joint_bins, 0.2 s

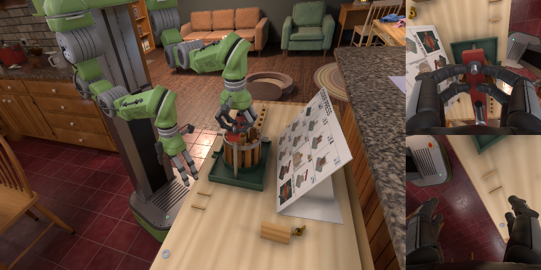R joints 1 -20 85 46 123 144 129, 491 -206 150, 0 0 -100, 99 -13 0, 126, tips 18 -72 147, 18 73 147, -18 73 147, -18 -73 147. L joints -23 40 51 19 54 -143 91, 610 -22 249, 0 4 -100, -98 -21 -1, 19, tips 18 19 131, 18 -16 132, -18 -12 130, -18 12 130. Torso joints 717. Base. Camera 956 -526 668, -58 58 -58, 75 65 -11

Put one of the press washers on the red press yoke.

145 153 108 117 136 118 121 217 128 134 128 128 120 128 128 121 128 128 136 128 128 129 128 127 128 128 128 40 128 130 129 128 125 129 128 128 128 128 128 128 128 128 128 128
